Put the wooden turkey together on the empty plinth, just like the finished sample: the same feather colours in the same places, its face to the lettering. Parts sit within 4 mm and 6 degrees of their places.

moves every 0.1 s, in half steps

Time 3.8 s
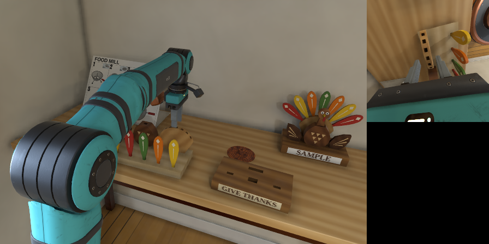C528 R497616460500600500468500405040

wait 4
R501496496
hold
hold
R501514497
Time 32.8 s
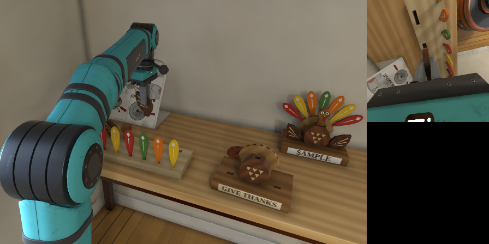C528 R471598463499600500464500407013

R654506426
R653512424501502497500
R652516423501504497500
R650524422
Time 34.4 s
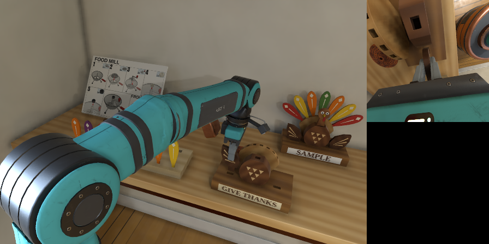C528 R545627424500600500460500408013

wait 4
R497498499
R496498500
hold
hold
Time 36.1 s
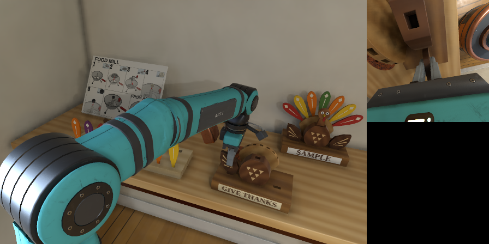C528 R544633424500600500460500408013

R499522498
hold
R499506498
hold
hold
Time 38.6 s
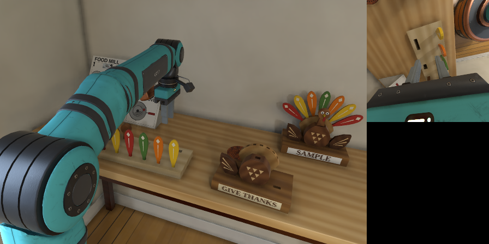C528 R487607451501600500464500407036

R352486573
R355494573501496502500
R355506575
R358520577
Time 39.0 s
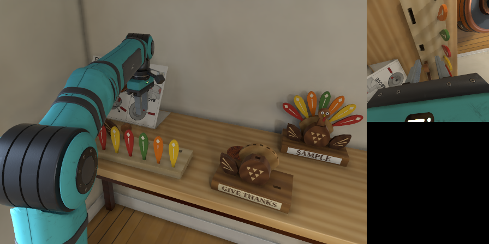C528 R462606464501600500465500406036

R360532577501498502500
R362542577501496502500
R371554573
R385566565
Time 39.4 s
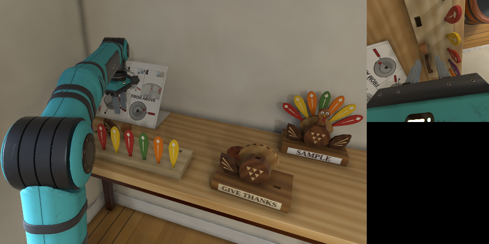C528 R440614476500600500467500406036

R410572553
R440570536501498502500
R469554519
R487532506
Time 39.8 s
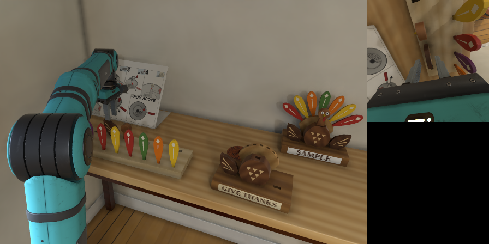C528 R430625483500600500468500405036

hold
hold
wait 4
R503496497
hold
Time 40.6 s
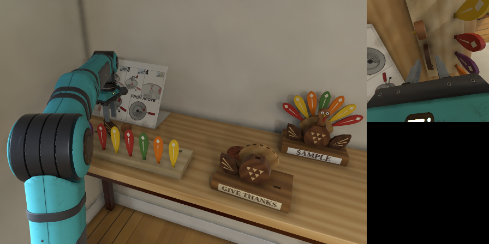C528 R430626483500600500468500405036

hold
hold
hold
R501514497
R501534497
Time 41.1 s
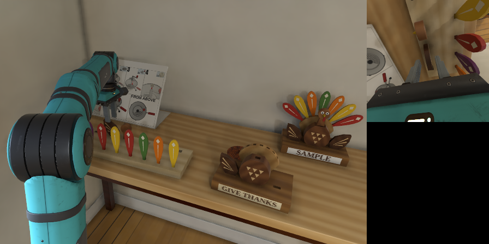C528 R430627483500600500468500405036

R501550497
R501554497
R501546496
R501536496
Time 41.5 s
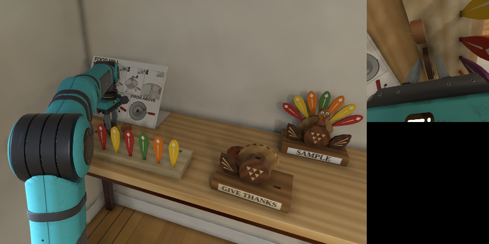C528 R430636483500600500468500405036

hold
R499508498
hold
hold
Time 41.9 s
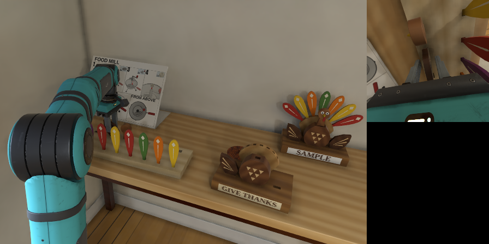C528 R430638483500600500468500405036

hold
R501496497500500500464
hold
hold
hold
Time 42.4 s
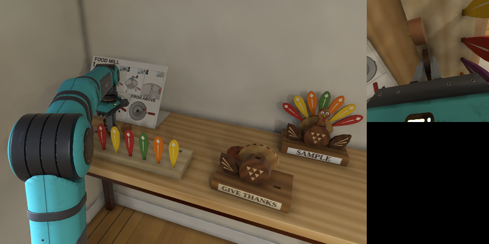C528 R430638483500600500468500405013

hold
R501488497
R501478497
R501464497
R501454497
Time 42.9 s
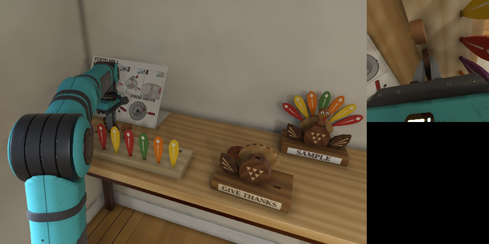C528 R430635483500600500468500405013

R501448497
R501452497
R501464497
hold
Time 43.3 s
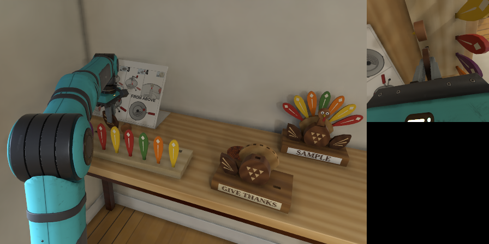C528 R430628483500600500468500405013

hold
hold
hold
R499478498502502499500
R499454496502508499500
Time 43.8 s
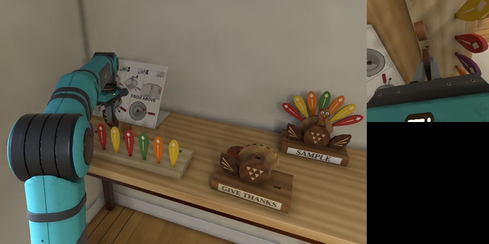C528 R430625483500600500467500406013

R506422494500522500500
R517398488500538500500
R545386478500556500500
R570384466500570500500
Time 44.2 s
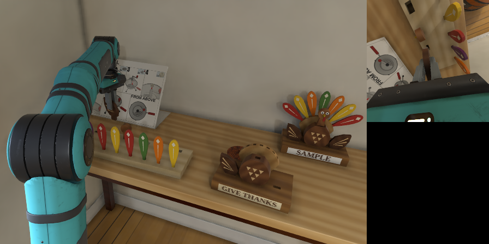C528 R434610481500600500446500416013

R600394453500576500500
R617406443500578500500
R630418439500576500500
R636428433500574500500
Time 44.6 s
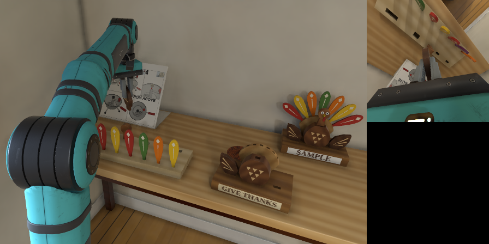C528 R453595472499600500415499447013

R639438434498570499500
R642444432499568497500
R645450433499568497500
R647454431501568498500
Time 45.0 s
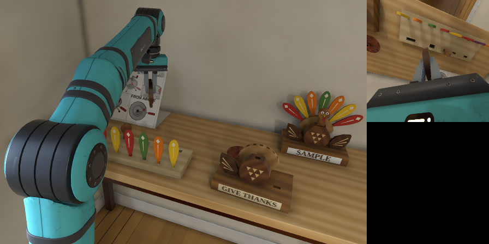C528 R480585460499600500401499490013

R649460431500566498500
R648466429500566500500
R650474431500566498500
R650478430500566498500
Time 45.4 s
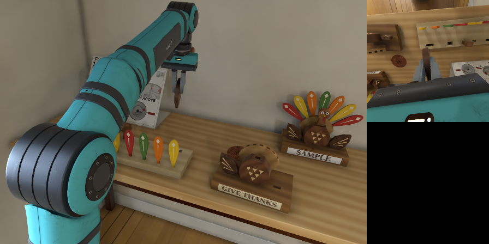C528 R501581450499600501403499523013

R651486429500566498500
R652492429498566499500
R652502428497566499500
R651510431499566498500
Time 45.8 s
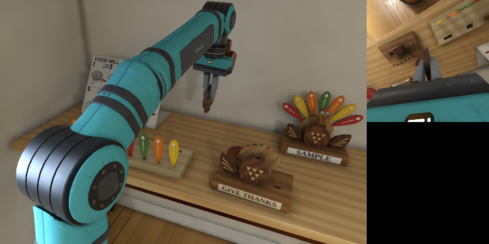C528 R526580439499600500419499558013

R651518431499568498500
R649526430499568498500
R647536430499568499500
R644546431498568499500
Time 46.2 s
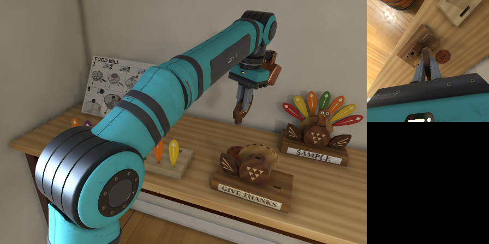C528 R551584428499600501448499585013

R641556432499570497500
R637564433499572497500
R628576432499574497500
R616586433498576499500
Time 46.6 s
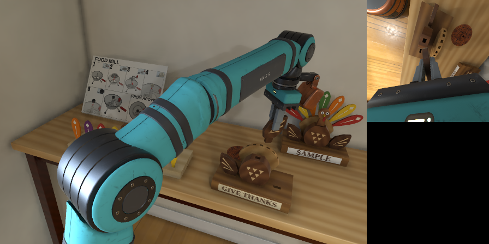C528 R576597415499600501493499600013

R593600438500578500500
R566610445500578498500
R532618459500568498500
R505620471500554498500
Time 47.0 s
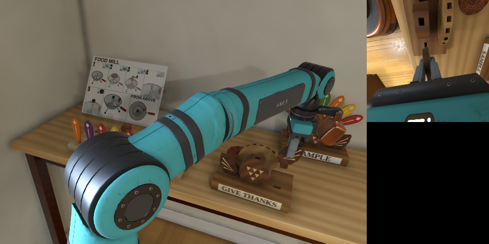C528 R584613408500600501530499596013

R492604484499534498500
R488580491499518498500
R492546497
R495520498500502500500
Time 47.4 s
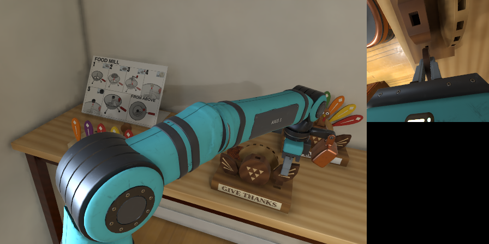C528 R583627406500600501540499592013

hold
R497498499
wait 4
R494496501
hold
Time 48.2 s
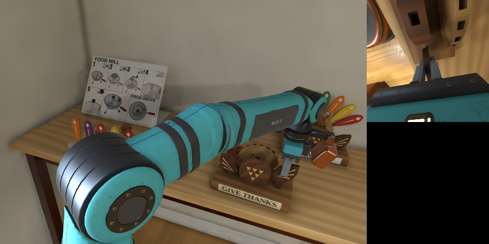C528 R583627406500600501540499592013

hold
hold
hold
R496502502
R496506502
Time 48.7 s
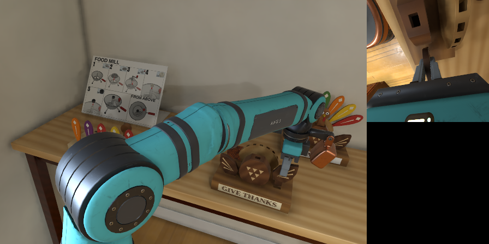C528 R583627407500600501540499592013

R496510502
R498510501
R497512499
R497514499
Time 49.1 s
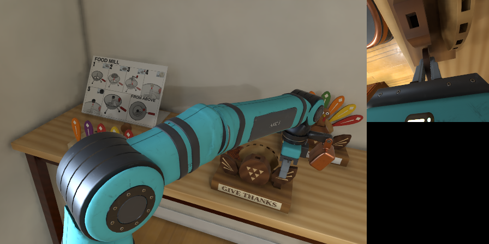C528 R582630407500600501540499592013

R497518499
R497522499
R497524499
R497522499
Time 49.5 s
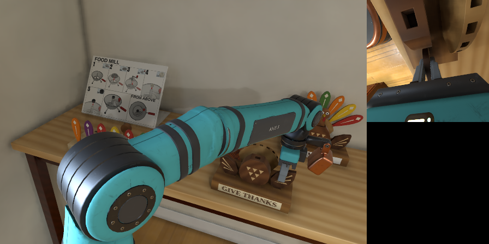C528 R582634407500600501540499592013

R497514499
hold
hold
R497500499500500500540
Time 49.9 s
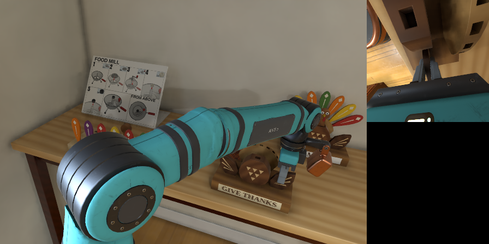C528 R582635407500600501540499592013

R498500501500500500540
R498500501500500500540
R497496499500500500522
hold
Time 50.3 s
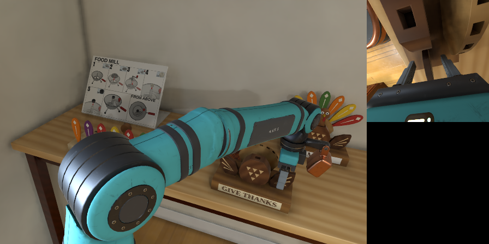C528 R582635407500600501540499592064

hold
R497494499
R497478499
R497458499
R493434499499498498500
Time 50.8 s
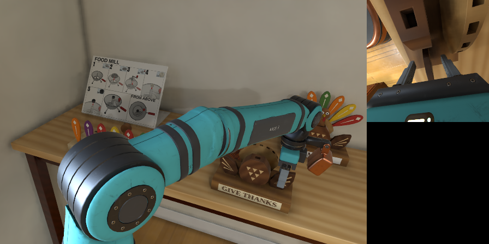C528 R583633407500600501540499592064

R486418498500494500500
R459402496500484500500
R429396498500472500500
R395400508500460500500
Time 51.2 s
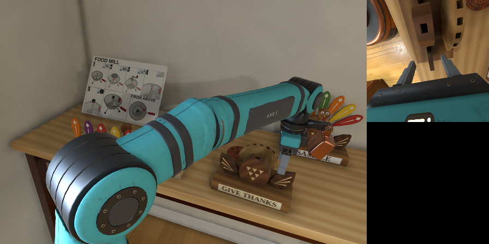C528 R575616407500600501531499595064

R373412524500450500500
R361432544500448500500
R355446561500448500500
R354458573500450500500
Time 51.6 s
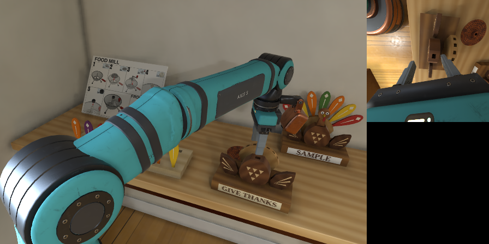C528 R556606413501600501505499600064

R354464580500450502500
R356470583500452502500
R356474583500452502500
R355480584500452502500
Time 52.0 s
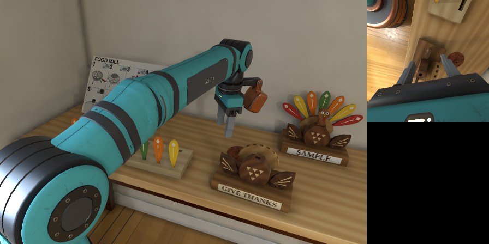C528 R532600426501600500477500597064

R353484583501452502500
R354492584501452503500
R354498583502452501500
R354508584502452501500
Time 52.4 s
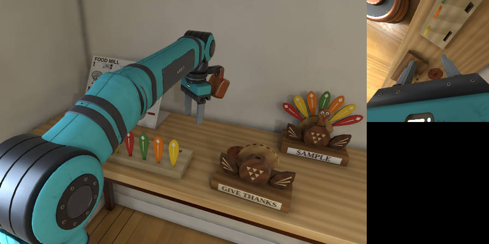C528 R508599440500600500451500587064

R355516583502454501500
R356524585499454502500
R358530585499454502500
R359536584500452503500
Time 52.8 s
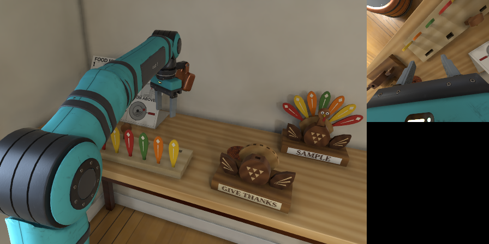C528 R482603456501600500427501568064

R360542581501452501500
R363550580501454502500
R366558579501456502500
R375568572501460502500
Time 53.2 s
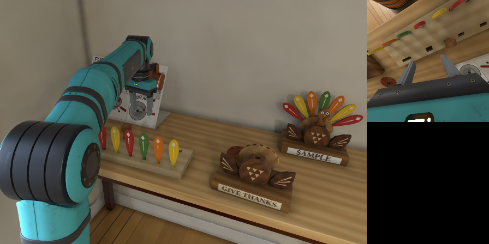C528 R459611469501600500412501547064

R391574564501464502500
R422572545501474502500
R451564528501484502500
R477542513501492502500
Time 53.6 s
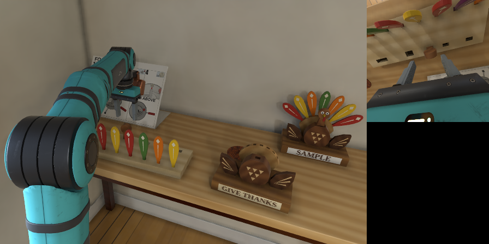C528 R447621477501600500406501534064

hold
hold
hold
hold
hold
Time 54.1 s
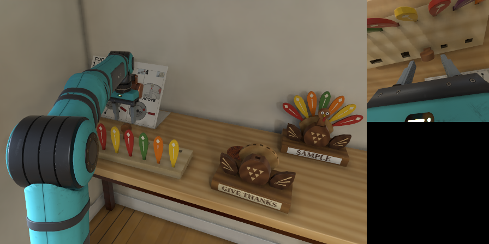C528 R445624477500600500405500532064

hold
R503498497
hold
R504498494
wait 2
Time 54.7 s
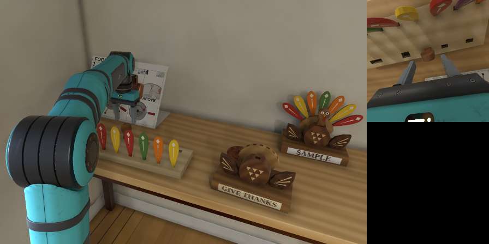C528 R446624477500600500405500532064

hold
R499516498
R499534498
R499554498
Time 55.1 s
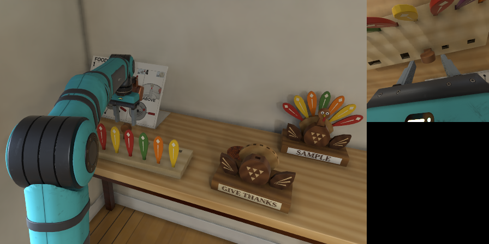C528 R446628477500600500405500532064

R501562497
R501556497
R501542497
R501524497
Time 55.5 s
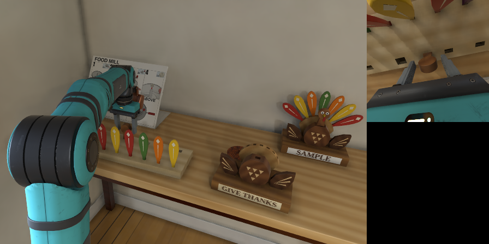C528 R446637477500600500405500532064

hold
hold
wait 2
R501496497500500500460
R501496497500500500460
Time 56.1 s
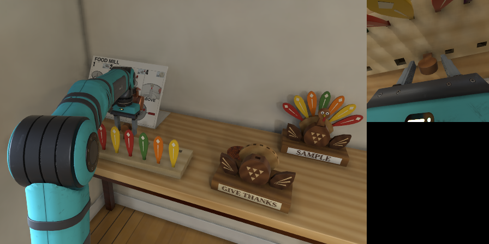C528 R446638477500600500405500532064

R501498497500500500460
R499498498500500500460
R499498498500500500490
R499498498500500500490
R501492497502500499490
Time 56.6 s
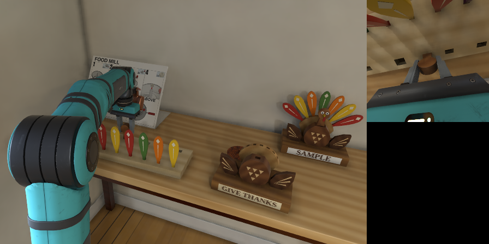C528 R446638477500600500405500532040

R501484497
R501472496
R501460496
R501454497
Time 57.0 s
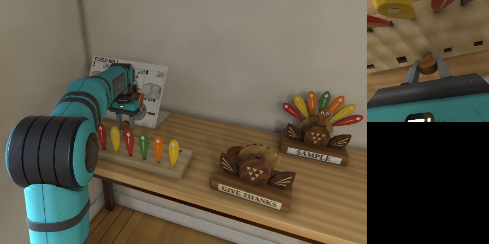C528 R446634477500600501405500532040

R501452497
R501462497
hold
hold
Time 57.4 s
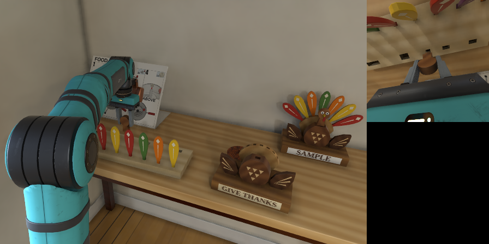C528 R446629477500600500405500532040

hold
hold
R506480494500506500500
R516460490500512500500
R534438482500528500500
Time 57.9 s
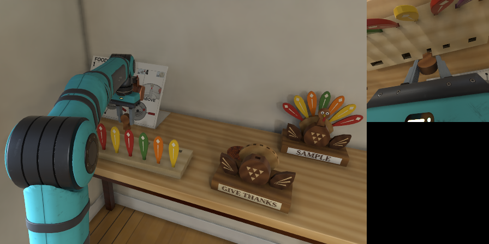C528 R447625476500600500407500536040

R553422472500544500500
R572412464500560500500
R585408455500572500500
R591410453500578500500
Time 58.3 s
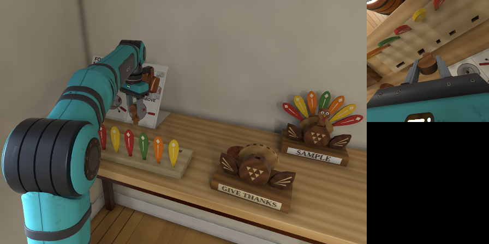C528 R459611471500600500425500566040

R594416452500580500500
R594418453500580500500
R594422450500580500500
R593428450500580500500
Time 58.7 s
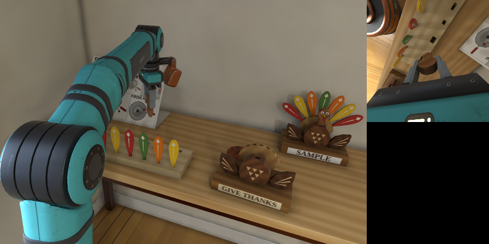C528 R474598463500600501463499593040

R594434447498580499500
R594440445498580499500
R596446445500580500500
R598454443500580500500
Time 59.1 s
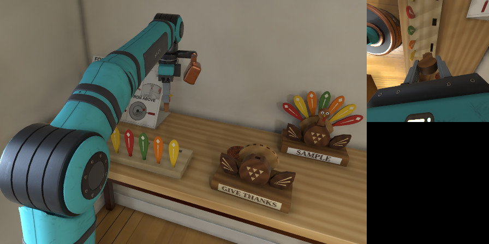C528 R492588454499600501514499599040

R599458442500580500500
R603464441498580500500
R604470439500580500500
R606480441499580498500
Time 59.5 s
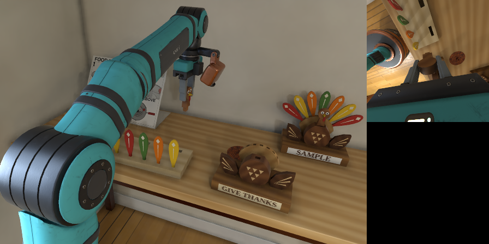C528 R507583445499600501552500585040

R606488439499580498500
R607498440499580498500
R608506438500580500500
R610514440500580500500
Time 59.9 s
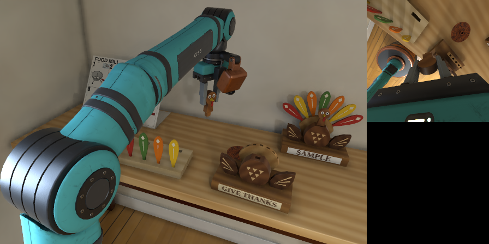C528 R525583436500600501585500552040

R608520439500580500500
R609528441498580499500
R610534440498580499500
R609544440499580498500
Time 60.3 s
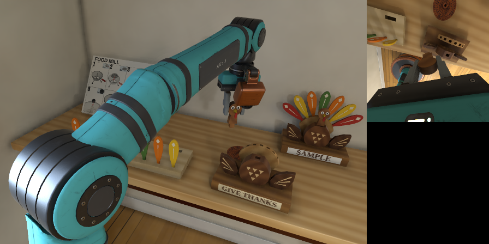C528 R544588426500600501600500508040

R608550439500578498500
R599560445500572498500
R586564450500562500500
R560564466500546500500
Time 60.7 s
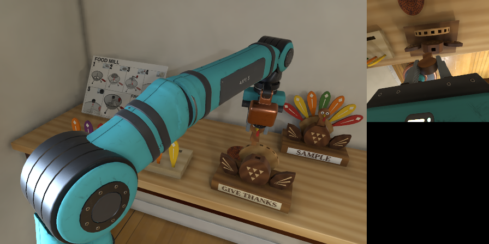C528 R561600416500600501594500466040

R537554477499528498500
R515534488499514498500
R505516496
hold
